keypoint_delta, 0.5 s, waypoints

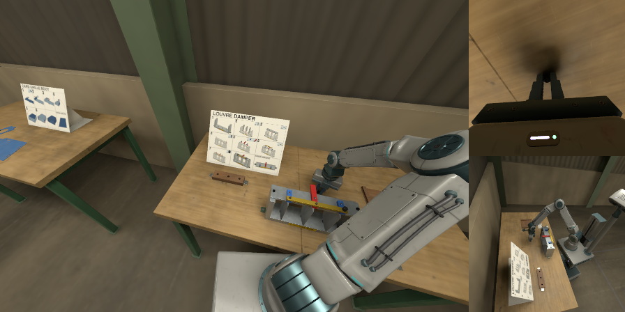R 420 664 439, 0 100 1, 86 0 -50, 13. Base. Camera 679, 0 69 72, 100 0 0

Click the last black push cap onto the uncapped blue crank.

R496465503512500493490500506
